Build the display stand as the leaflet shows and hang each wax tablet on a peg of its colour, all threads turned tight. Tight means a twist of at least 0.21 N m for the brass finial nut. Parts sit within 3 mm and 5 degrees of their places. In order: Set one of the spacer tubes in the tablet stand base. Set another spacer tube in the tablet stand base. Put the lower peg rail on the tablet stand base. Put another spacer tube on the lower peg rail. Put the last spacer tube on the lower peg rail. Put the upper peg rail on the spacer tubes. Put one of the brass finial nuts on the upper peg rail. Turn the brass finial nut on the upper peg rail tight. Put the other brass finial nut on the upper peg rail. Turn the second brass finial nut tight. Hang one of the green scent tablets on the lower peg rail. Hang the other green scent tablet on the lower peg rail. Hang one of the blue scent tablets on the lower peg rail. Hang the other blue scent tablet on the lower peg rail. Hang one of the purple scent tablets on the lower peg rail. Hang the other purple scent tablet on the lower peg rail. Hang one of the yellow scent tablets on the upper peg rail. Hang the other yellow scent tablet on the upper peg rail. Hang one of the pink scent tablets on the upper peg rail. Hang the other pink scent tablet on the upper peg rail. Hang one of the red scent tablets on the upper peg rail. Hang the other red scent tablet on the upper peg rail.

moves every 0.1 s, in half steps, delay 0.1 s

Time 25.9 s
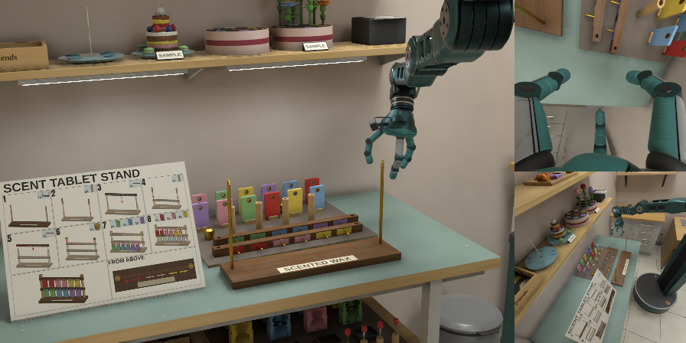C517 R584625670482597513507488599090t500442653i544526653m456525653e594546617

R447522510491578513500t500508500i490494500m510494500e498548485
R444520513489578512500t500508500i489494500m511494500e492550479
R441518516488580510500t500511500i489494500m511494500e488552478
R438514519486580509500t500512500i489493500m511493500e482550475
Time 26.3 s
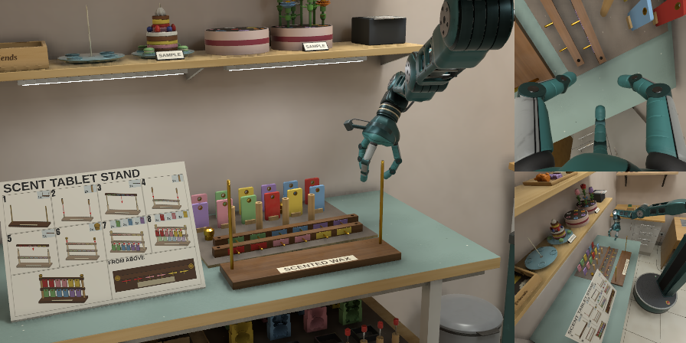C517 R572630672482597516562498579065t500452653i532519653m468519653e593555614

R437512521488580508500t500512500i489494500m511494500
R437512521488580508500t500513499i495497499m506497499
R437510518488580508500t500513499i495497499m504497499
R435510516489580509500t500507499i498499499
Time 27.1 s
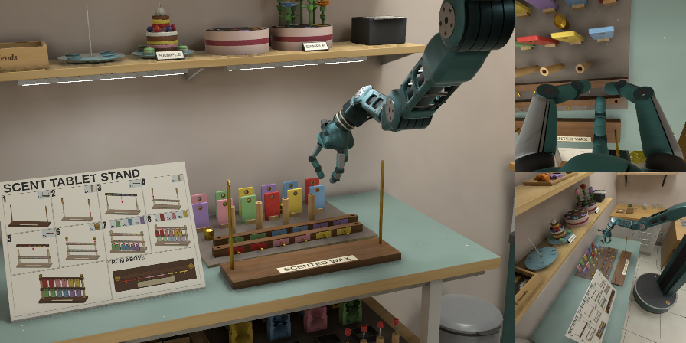C517 R545635680489598514594515468025t500474651i516509651m485509651e581574602

R454518512500576514500t500503501
R461522510500570514500t500508497i488493495m512493495
R470522505500556514500t500501500i501500500m499500500
R480520504502538510500i502501501m498501501
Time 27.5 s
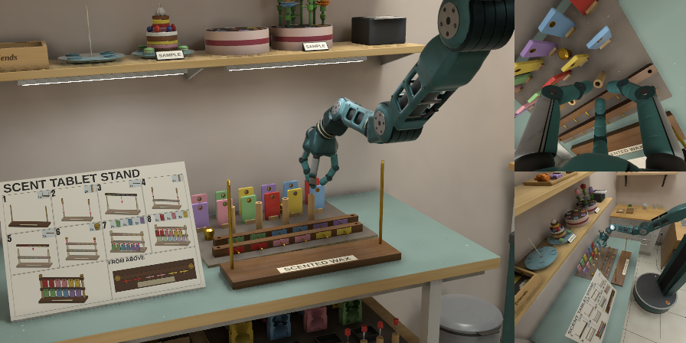C517 R535639682488597519562522425020t500480651i515508650m485508650e574579596

R490512502500522506500
R497506500
R500502500
hold
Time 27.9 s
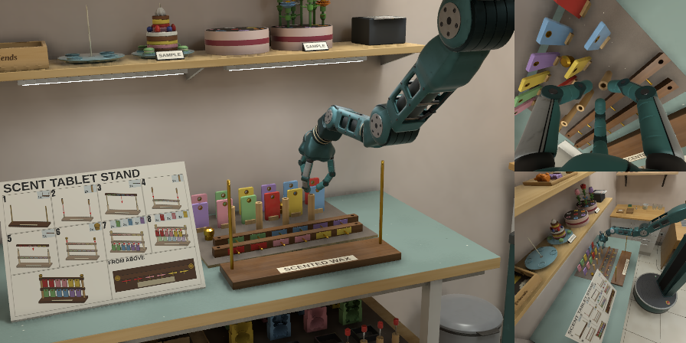C517 R533641683487597521550524417029t500477652i519511652m481511652e571580594

hold
R501514499
R501536501501502499500
R502546504
R500542503t500501500
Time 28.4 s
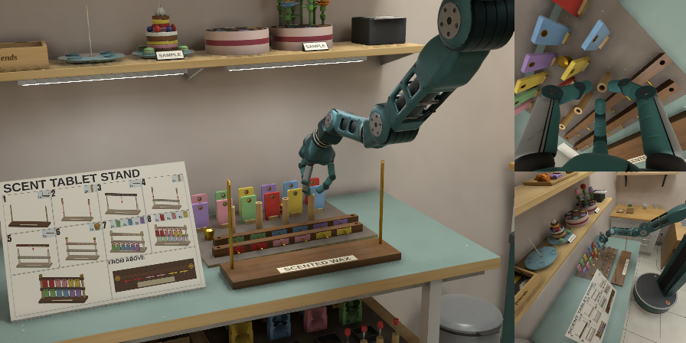C517 R534645683487597521549524417029t500477652i519511652m481511652e571579595

R500530500t500506500i495497500m505497500
R501512499t500512500i490494500m510494500
Rt500502499i496498499m504498499
Rt500506497i492495496m509495496
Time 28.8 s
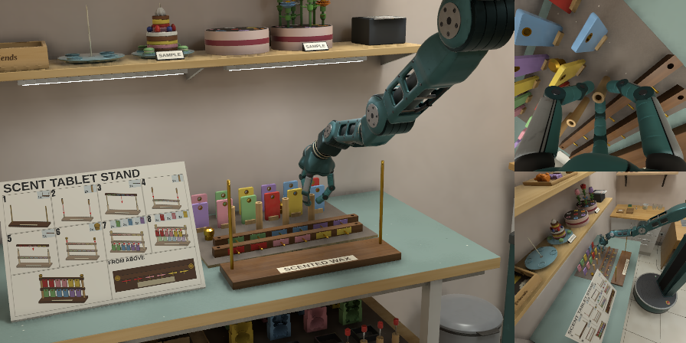C517 R534652683488597521549525417020t500483653i516509653m484509653e570576598

Rt500503499i497498498m503498498
Rt500507498i493496497m507496497
Rt500509497i489494495m510494495
Ri488493494m512493494
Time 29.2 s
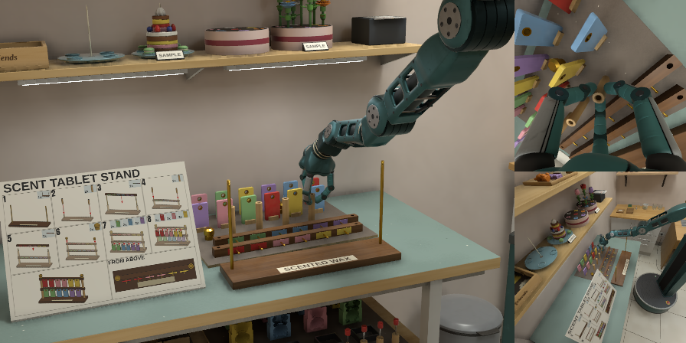C517 R534651683488597521549525417014t500485652i513508652m487508652e570576598

R500490500
R500474500
R500454497500498500500
R503436494
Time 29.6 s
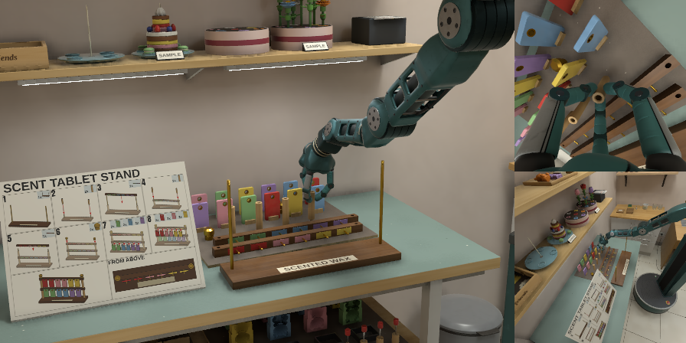C517 R534649683488597521549525417012t500486652i512507652m488507652e570578596

R515424481499494501500
R530420462499490501500
R542418446500488500500
R550416435499488501500
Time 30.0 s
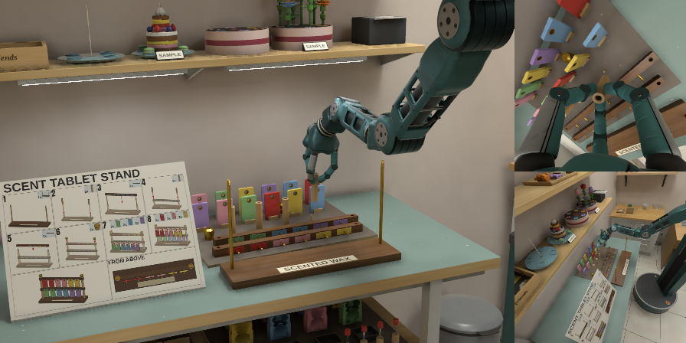C517 R537633679486597521553525419012t500486652i512507652m488507652e575586589

R556418429499486501500
R557420424500486500500
R557420424500486500500
R557420424500486500500
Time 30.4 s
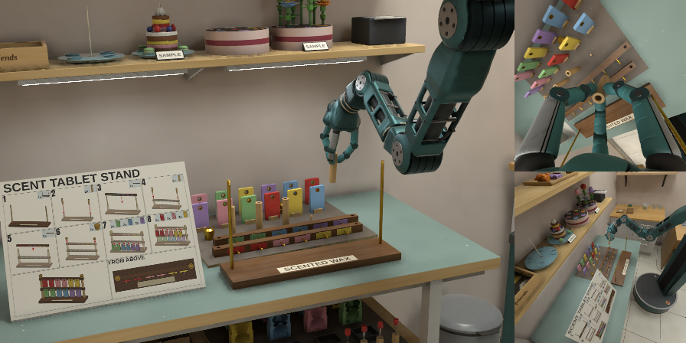C517 R549615663484597520560526424012t500486652i512507652m488507652e582594581

R557418424500488500500i489495494m511495494
R555418426499488501500
R557426424499488501500
R558440423499488499500
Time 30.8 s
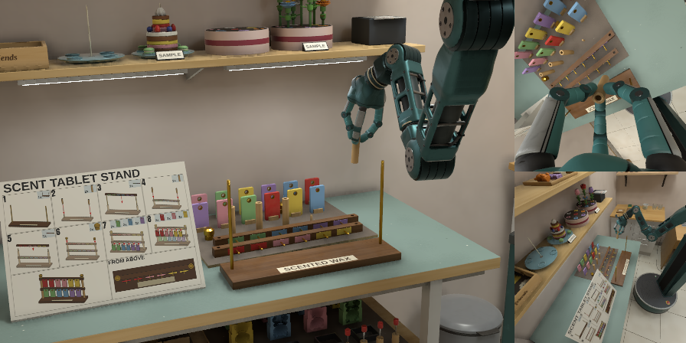C517 R561597646481596520566527430012t500486652i512507652m488507652e588596578

R551464433497490497500
R537490452496492496500t500509496i489495495m511495495
R520504472496494496500
R507504490i489495494m511495494
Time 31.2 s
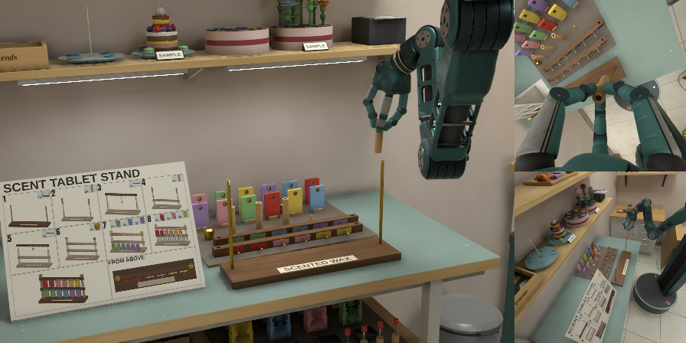C517 R572589632481597518571526435012t500486652i512507652m488507652e594596578

R500502500497498500500t500508496i489495494m512495494
Ri489495494m512495494
Ri489495494m512495494
R500502500497500497500i489495494m512495494
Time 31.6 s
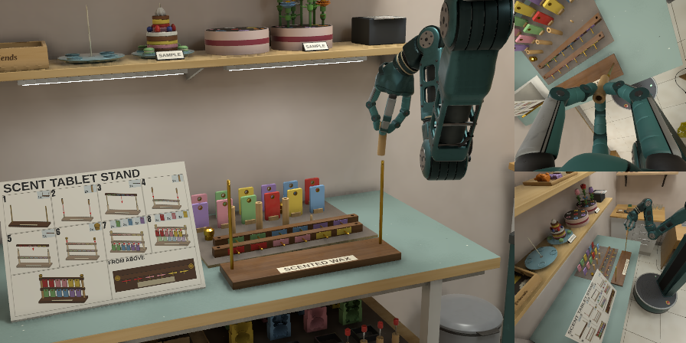C517 R573590631482597516573524436012t500486652i512507652m488507652e595596578

R501508501494500495500i489495494m512495494
R500514503494500495500i489495494m512495494
R499518501496500496500i489496494m512495494
R500520500i489496494m512495494
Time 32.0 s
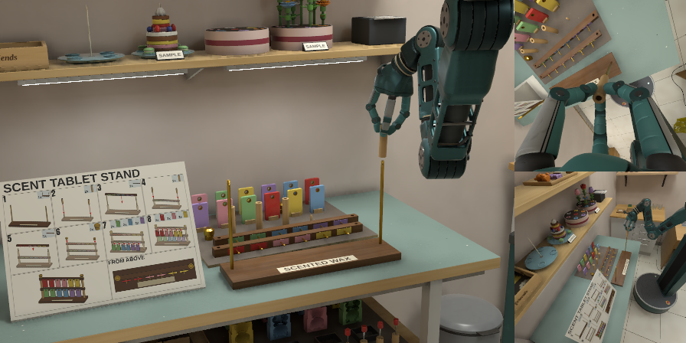C517 R573592631485598513573520435012t500486652i512507652m488507652e594596579

R500520500i489496494m512495494
R500518500i488496495m512495494
R500518500i488496495m512496494
R500514500i488496495m512496494
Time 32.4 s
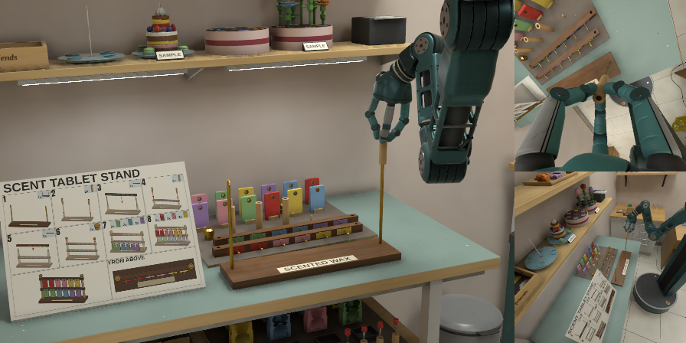C517 R573596631486598512574519435012t500486652i513507652m488507652e593597576

Ri488496494m512496494
Ri488496494m512496494
Ri488496494m512496494
Ri488496494m512496494
R500510500i488496494m512496494
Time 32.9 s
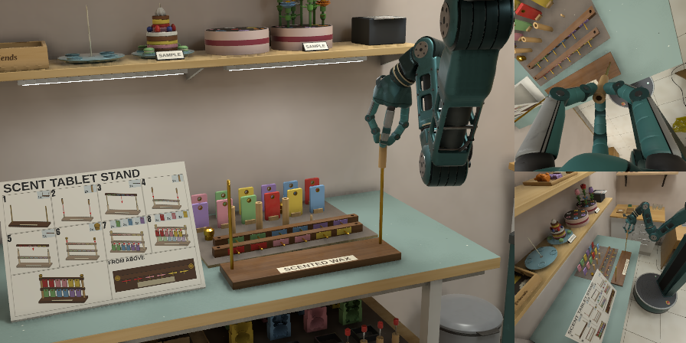C517 R573598631486598512574519435012t500486652i512507652m488507652e593598574

R500530500i488496494m512496494
R501550501496500504500i488496494m512496494
R504564501489500515500i488496494m512496494
R504572501484500523500i488496494m512496494
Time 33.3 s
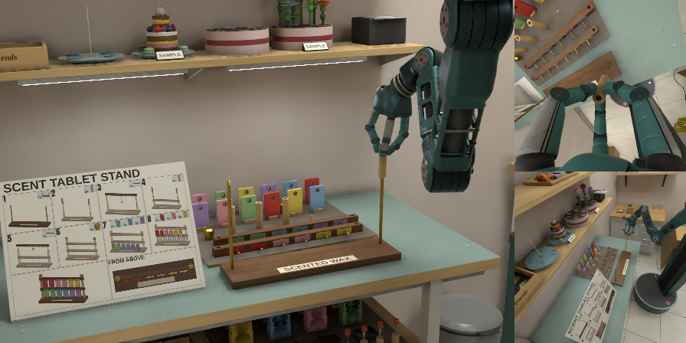C517 R573606631483598510573519435012t500486652i512507652m488507652e593600570

R504574501480500528500i488497495m512496494
R506578503477500528500i489497495m512496494
R504578504476500529500i489497495m512496494
R503576503481500526500i489497495m513496494
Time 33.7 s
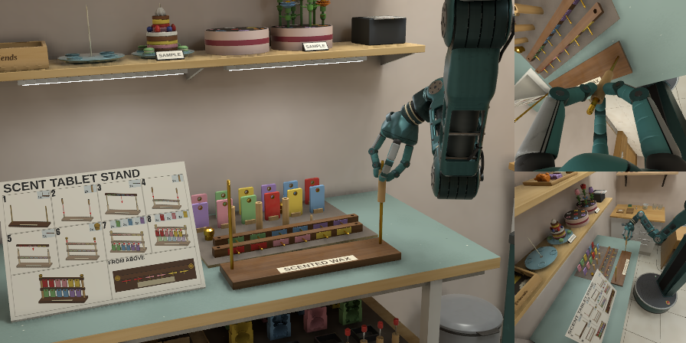C517 R574622631464593494569523431012t500485652i512507651m487507652e597602564

R503576500487500520500i489497496m513496494
R501576499492500512500i489497496m513495493
R499576499i490497496m514495493
R497568497i489497496m514495493
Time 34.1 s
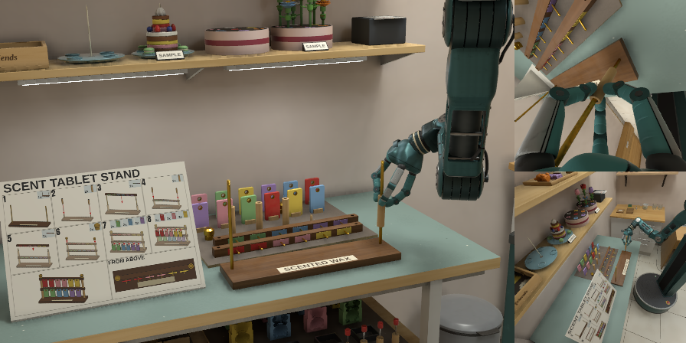C517 R574639632452587486566525429013t500485652i512507651m487508653e599603564

R497556497i489497496m514495493
R499536499i489497496m514495493
R499516499i489498496m514495493
Ri489498496m514495493
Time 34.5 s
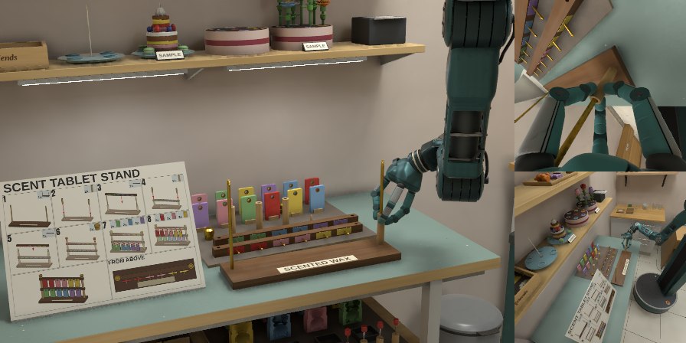C517 R574649632452587486566525429013t500485652i512507651m487508653e598603562

Ri489498496m514495493
Ri489498496m514495492
Rt500505498i495499498m507497496
Rt500499500i499500500m500500501
Ri501501500m499500500
Rt500498500i502501500m499501500
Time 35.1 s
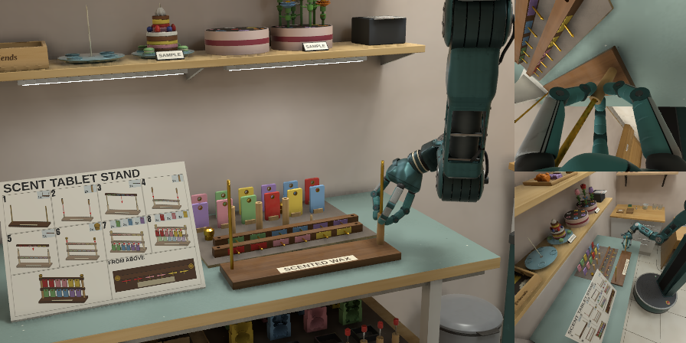C517 R574649632452587486566525429014t500484653i512507651m486508653e598603562

Rt500498499i503502500m498501499
Ri503502500m497501499
Rt500495500i506504501m495503500
Ri505503501
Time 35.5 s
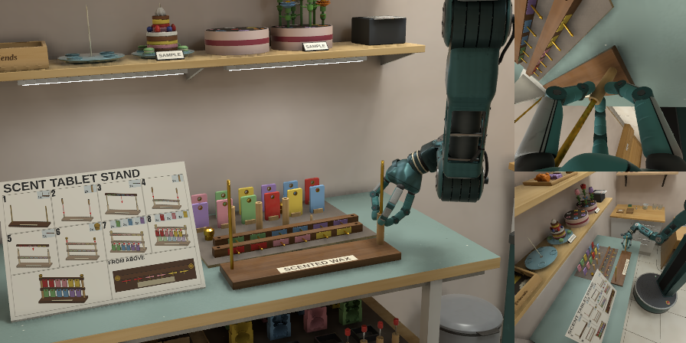C517 R574649631452587486566525429020t500482652i515509651m484509653e598603562

Ri503502501m497502500
hold
R501490501
R506472503
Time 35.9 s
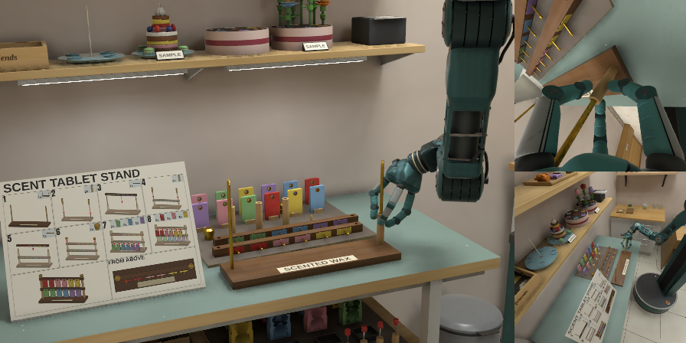C517 R574649631452587486566525429029t500477653i519511652m480511653e598603562

R516454504
R526442508
R530442509
R526452508
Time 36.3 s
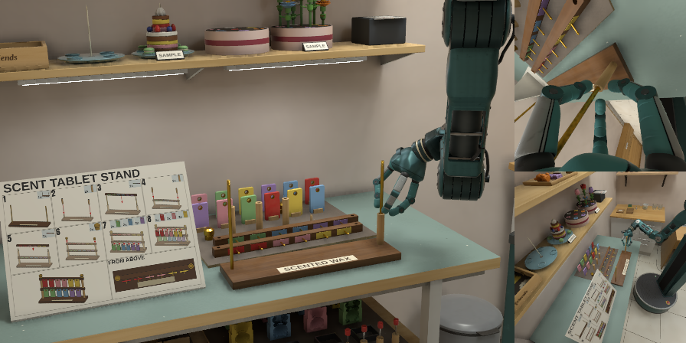C517 R577640632452587486566525429029t500477653i520511652m480512653e600602564

R517470505
R507488501
hold
hold
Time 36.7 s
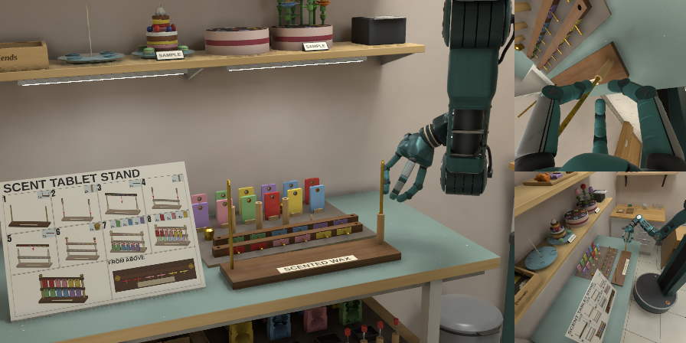C517 R581633633452587486566525429029t500477653i520511652m480512653e602601567

B501500499
B507500489
B517500472
R499502504 B526499456
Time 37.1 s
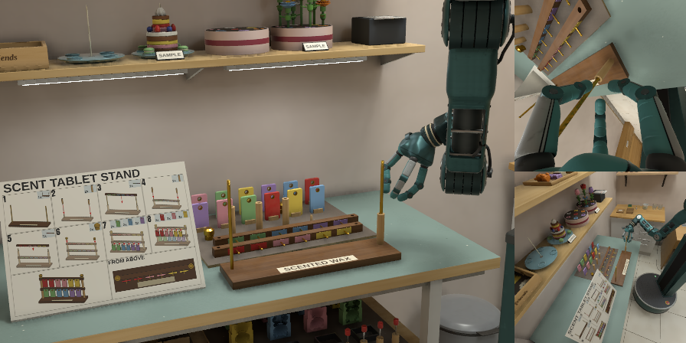C517 R582633635452587487564525428029t500477653i520511652m480512653e601601568

B530499449
B527499455
B518499471
hold
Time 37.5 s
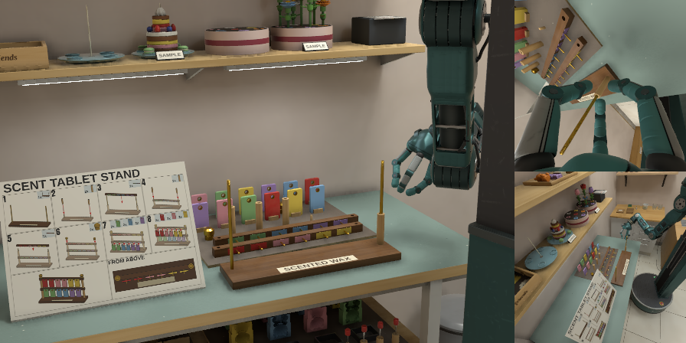C517 R590633648451587494554525419029t500477653i520511652m480512653e601601577

hold
R501496491
hold
hold
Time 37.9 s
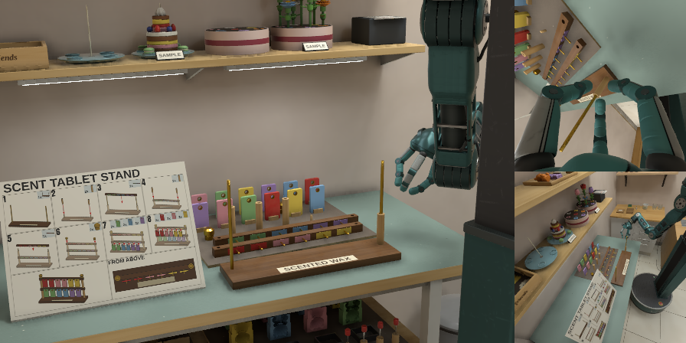C517 R592633646450587494553525419029t500477653i520511652m480512653e601601578

hold
hold
hold
R482498502501498498500
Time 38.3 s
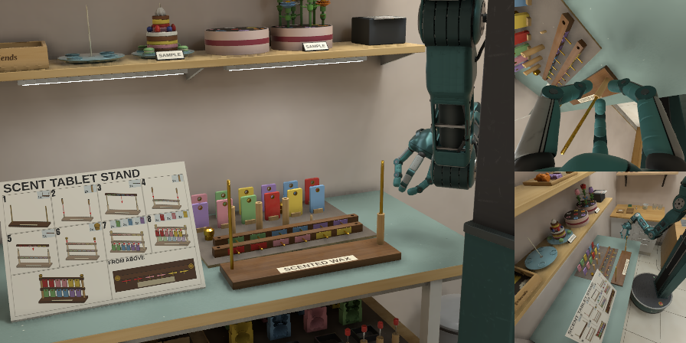C517 R591633647451587494553525419029t500477653i520511652m480512653e601601578

R456502512502496497500
R423504521502492494500
R399504526504490493500
R385504525507488493500
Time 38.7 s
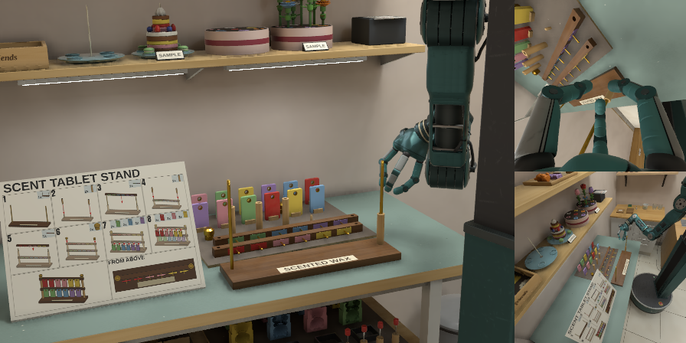C517 R579633650454588493558524422029t500477653i520511652m480512653e597601579

R381504520507488493500
R378502517509488494500
R376502516510488492500
R379502513512488493500
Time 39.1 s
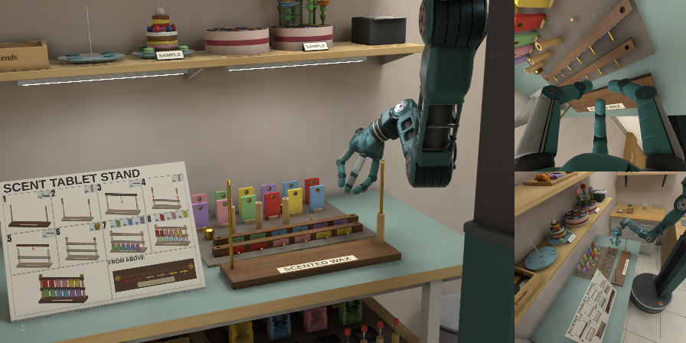C517 R553634655460591494566525429029t500477653i520511652m480512653e588601581

R377504512512488493500
R378506510512488493500
R378504510512488493500
R379504509513488492500
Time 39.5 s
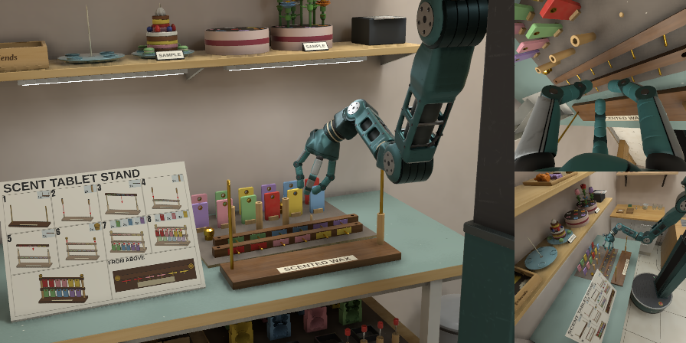C517 R526636658466594498574526438029t500477653i520511652m480512653e577599585

R378502510514490493500
R376504509513492492500
R377506507513492492500
R385510507513492492500
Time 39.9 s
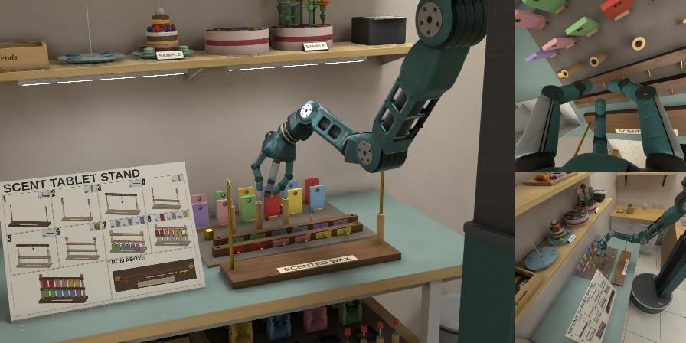C517 R502636659471596503580526445029t500477653i520511652m480512653e564594590

R395516507513494492500
R423522504510496492500
R453522502509498494500
R482512502
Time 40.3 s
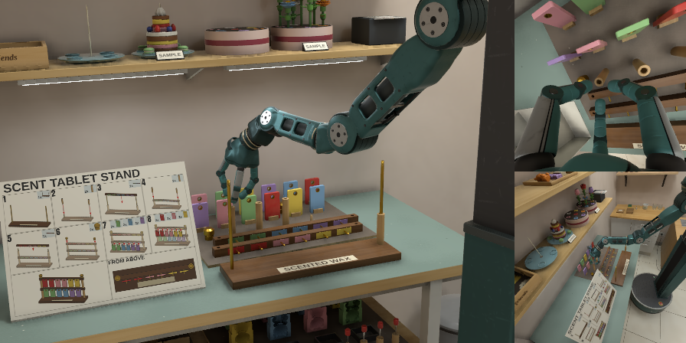C517 R479640661478597511584524452029t500477653i520511652m480512653e549584595

hold
hold
R502502501
R500502500
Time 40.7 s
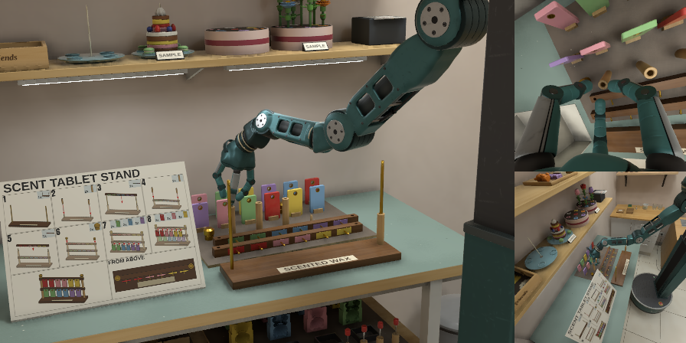C517 R478641661479597512585525453029t500477653i520511652m480512653e547582595

hold
hold
R501522503
R498542506
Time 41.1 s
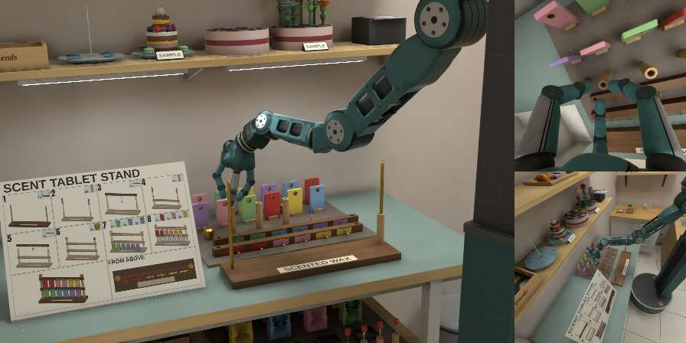C517 R477642661479597512584525453029t500477653i520511652m480512653e547582595

R499546504
R501540503500498500500t500503500i498499500m503498500
R500524500t500509500i493496500m507496500
R500506500500500500500t500508500i494497500
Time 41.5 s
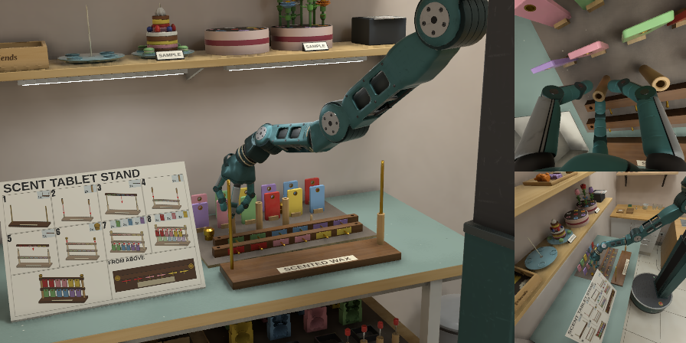C517 R478651662479597512585524453027t500479653i519511653m481511653e545578598

Rt500504498i494497497m506497497
Rt500502500i498499500m502499500
Rt500501500i499499500m501499500
Rt500505499i495497499m505497499
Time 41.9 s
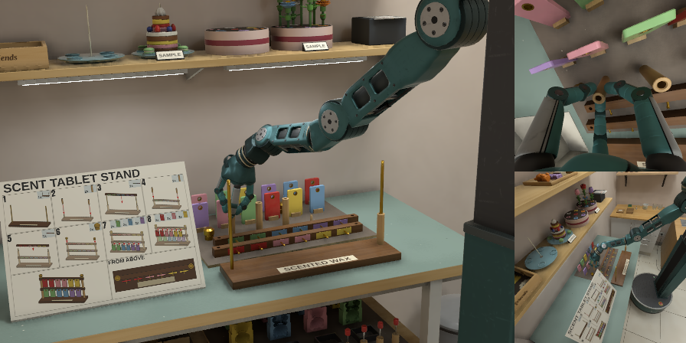C517 R478652662479597512585524453016t500485652i514508652m486508652e544577599

Rt500508496i491494495m510494495
R500496500t500509496i489493494m511493494
R500484500
R500468500
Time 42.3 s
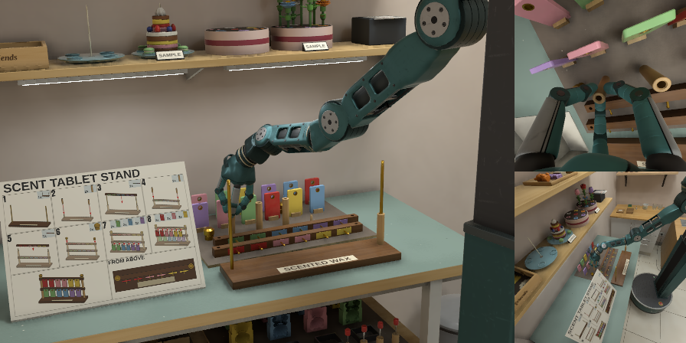C517 R478651662479597512585524453013t500486652i513507652m487507652e544578598

R501448496500498500500
R501430488500492500500
R500420467498482499500
R502414446498474499500
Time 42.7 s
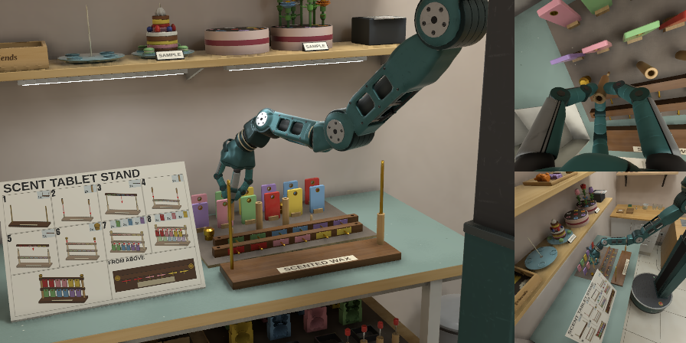C517 R477641661478597512586524455012t500487652i513507652m487507652e547582595

R500412428499468497500
R500414416499466497500
R501416412498464499500
R502418410498464499500
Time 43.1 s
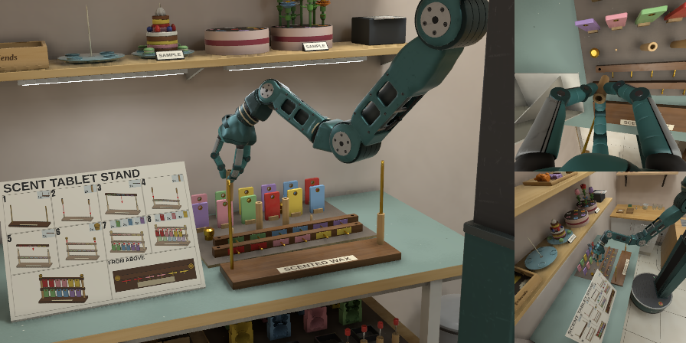C517 R478619643478597506595523478012t500487652i513507652m487507652e549588590

R500418409500466500500
R500416409500466500500
R502416407500466500500
R500420409500466500500
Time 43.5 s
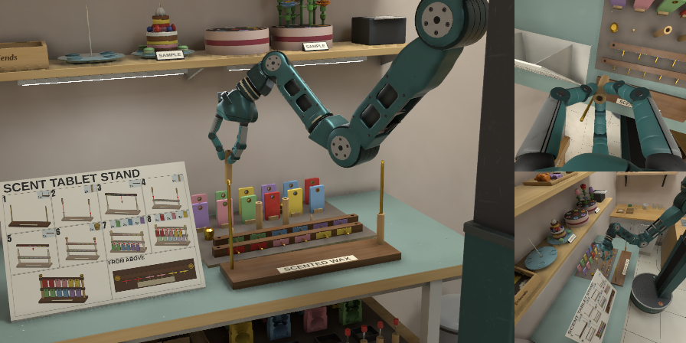C517 R479601624477597501597523503012t500487652i513507652m487507652e548589586

R499432408497466501500
R501450412496468499500
R500478431496474499500
R499502454496480499500
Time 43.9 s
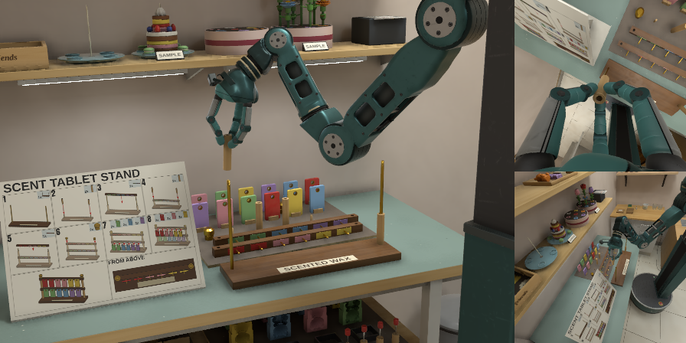C517 R479589604477597496594524525012t500487652i513507652m487507652e543587584

R498508477
hold
R500500500
hold
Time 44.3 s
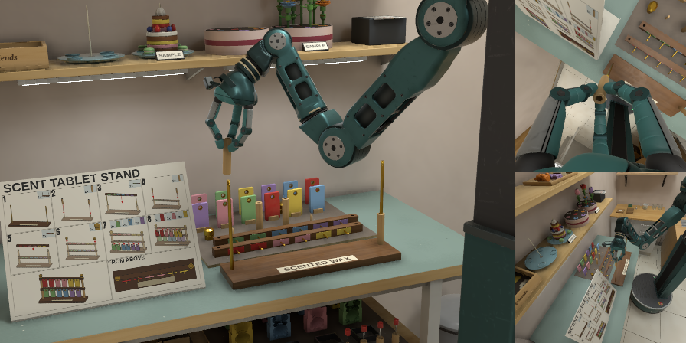C517 R479590600478597493592524531012t500487652i513507652m487507652e543588583

R500500500
R498506499499500497500
R499514497502500494500
R499518497
R500518500502500497500
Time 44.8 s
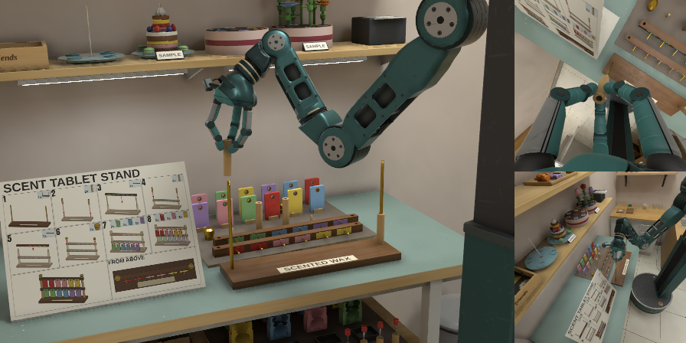C517 R479591600480598493593522531012t500487652i513507652m487507652e542588582

R500518500
R500520500
R500520500
R500516500
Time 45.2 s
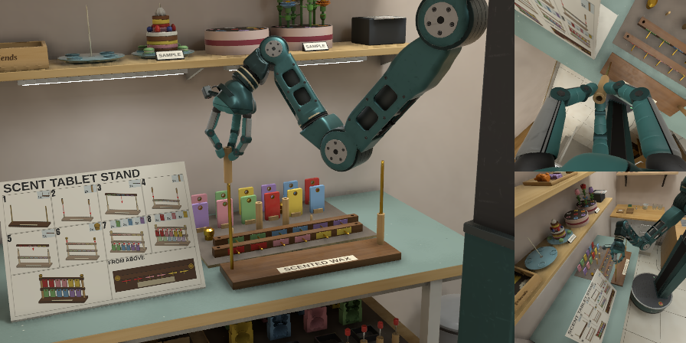C517 R479596600481598494593520531012t500487652i513507652m487507652e544589580

R500510500
hold
hold
hold
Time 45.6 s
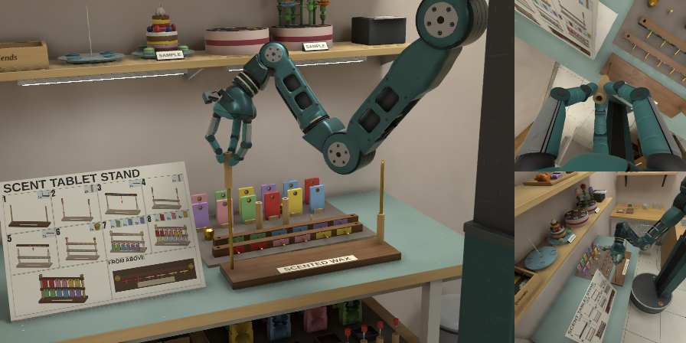C517 R479598600481598494593520531012t500487652i513507652m487507652e545590580

R500518500
R500540500498500499500
R500560500487500498500
R501570503476500496500
